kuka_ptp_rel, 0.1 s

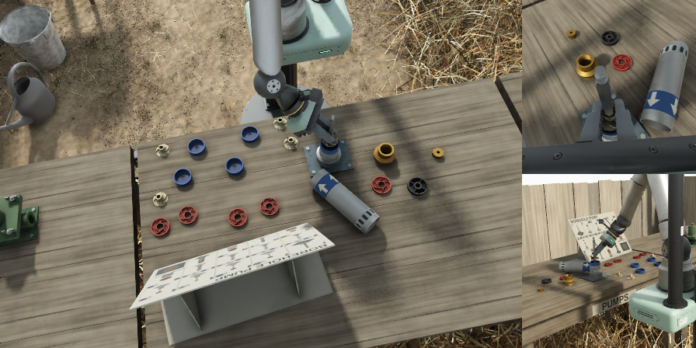R joints 23 22 10 123 67 44 51, 519 34 128, 36 61 -70, 87 -50 0, 14. Torso joints 465. Base. Camera 1102 -171 1124, -45 1 -89, 17 98 -8

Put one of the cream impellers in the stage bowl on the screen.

PTP_REL {A1 0.04, A2 1.03, A3 0.13, A4 -0.10, A5 0.70, A6 -0.47, A7 -1.08}
GRIP(0.5)
